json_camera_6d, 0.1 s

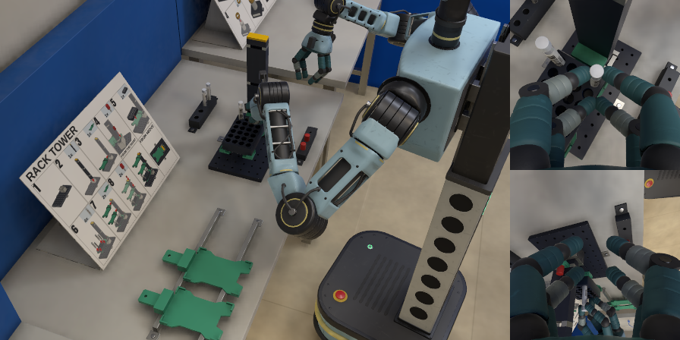R 157 -274 1656, -23 87 43, 80 42 -42, 22, tips 19 -19 131, 19 19 131, -19 20 131, -19 -20 131. L 18 -152 1547, -12 10 99, 98 -13 13, 8, tips 18 13 131, 19 -11 131, -19 -5 130, -19 6 130. Base. Camera 1117, 0 -71 -70
{"right": {"position": [0.157, -0.274, 1.656], "rotation": [0.552, -0.251, 0.795, 0.802, 0.422, -0.423], "gripper": 0.022, "thumb": [0.019, -0.019, 0.131], "index": [0.019, 0.019, 0.131], "middle": [-0.019, 0.020, 0.131], "ring": [-0.019, -0.020, 0.131]}, "left": {"position": [0.018, -0.152, 1.547], "rotation": [-0.137, -0.987, 0.087, 0.984, -0.125, 0.128], "gripper": 0.008, "thumb": [0.018, 0.013, 0.131], "index": [0.019, -0.011, 0.131], "middle": [-0.019, -0.005, 0.130], "ring": [-0.019, 0.006, 0.130]}, "base": [0.000, 0.000, 0.000]}

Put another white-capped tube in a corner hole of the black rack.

{"right": {"position": [0.157, -0.273, 1.655], "rotation": [0.552, -0.251, 0.795, 0.802, 0.422, -0.423], "gripper": 0.022, "thumb": [0.019, -0.019, 0.131], "index": [0.019, 0.019, 0.130], "middle": [-0.019, 0.020, 0.131], "ring": [-0.019, -0.020, 0.131]}, "left": {"position": [0.018, -0.152, 1.548], "rotation": [-0.137, -0.986, 0.090, 0.984, -0.125, 0.129], "gripper": 0.000, "thumb": [0.017, 0.013, 0.131], "index": [0.019, -0.012, 0.131], "middle": [-0.019, -0.006, 0.130], "ring": [-0.019, 0.005, 0.130]}, "base": [0.000, 0.000, 0.000]}
